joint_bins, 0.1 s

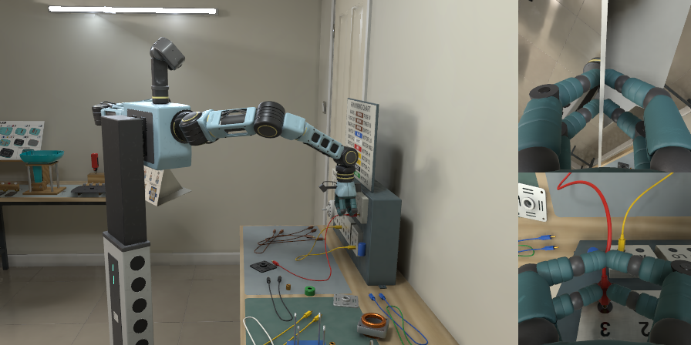R joints -60 117 24 65 -60 59 111, 474 -568 224, 4 -3 -100, 56 83 0, 0, tips 19 -4 109, 19 7 110, -19 9 109, -19 -10 109. L joints 93 111 -84 113 -87 113 2, 247 518 360, -25 0 -97, 97 0 -25, 0, tips 19 4 129, 19 -8 129, -19 -9 130, -19 3 130. Torso joints 842. Base. Camera -703 -1627 713, 59 78 -21, 80 -60 1

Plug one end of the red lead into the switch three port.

126 132 126 123 135 127 124 0 128 128 128 128 128 128 128 128 128 128 128 128 128 128 128 128 128 128 128 0 128 128 128 128 128 128 128 128 128 128 128 128 128 128 128 128
